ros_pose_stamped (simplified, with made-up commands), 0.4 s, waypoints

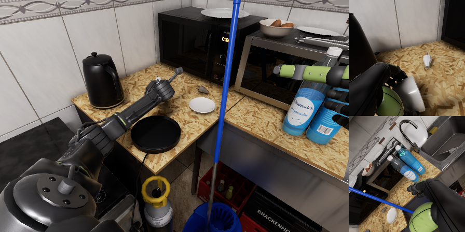R 386 76 403, 44 85 -30, 78 -53 -33, 96, tips 15 -12 123, 21 106 124, 4 106 125, -13 107 122, -28 104 102. L 595 612 48, 55 18 -82, 2 -98 -20, 64, tips 15 -9 124, 21 -88 125, 4 -87 125, -13 -83 122, -27 -84 110. Camera 86 61 527, 57 53 -63, 68 -73 0
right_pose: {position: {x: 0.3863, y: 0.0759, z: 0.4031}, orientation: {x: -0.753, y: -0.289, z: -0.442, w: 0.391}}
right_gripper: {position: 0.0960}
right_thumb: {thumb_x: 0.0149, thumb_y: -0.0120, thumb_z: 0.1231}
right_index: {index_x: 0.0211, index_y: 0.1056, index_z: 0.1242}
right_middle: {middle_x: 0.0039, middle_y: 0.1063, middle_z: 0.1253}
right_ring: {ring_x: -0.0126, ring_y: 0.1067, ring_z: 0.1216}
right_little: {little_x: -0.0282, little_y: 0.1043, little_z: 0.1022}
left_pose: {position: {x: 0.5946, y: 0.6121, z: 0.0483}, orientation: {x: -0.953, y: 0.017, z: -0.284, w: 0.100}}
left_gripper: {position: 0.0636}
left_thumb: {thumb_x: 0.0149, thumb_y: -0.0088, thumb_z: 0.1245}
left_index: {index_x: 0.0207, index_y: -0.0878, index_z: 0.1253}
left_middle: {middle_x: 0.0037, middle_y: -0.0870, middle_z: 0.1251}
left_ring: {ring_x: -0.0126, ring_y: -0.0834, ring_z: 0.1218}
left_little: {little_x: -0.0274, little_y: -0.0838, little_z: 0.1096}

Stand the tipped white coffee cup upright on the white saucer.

right_pose: {position: {x: 0.3856, y: 0.0758, z: 0.4034}, orientation: {x: -0.753, y: -0.289, z: -0.443, w: 0.391}}
left_pose: {position: {x: 0.5924, y: 0.6114, z: 0.0600}, orientation: {x: -0.917, y: 0.105, z: -0.381, w: 0.046}}
left_gripper: {position: 0.0486}
left_thumb: {thumb_x: 0.0168, thumb_y: -0.0397, thumb_z: 0.1188}
left_index: {index_x: 0.0201, index_y: -0.0672, index_z: 0.1234}
left_middle: {middle_x: 0.0040, middle_y: -0.0767, middle_z: 0.1235}
left_ring: {ring_x: -0.0126, ring_y: -0.0783, ring_z: 0.1208}
left_little: {little_x: -0.0275, little_y: -0.0828, little_z: 0.1095}
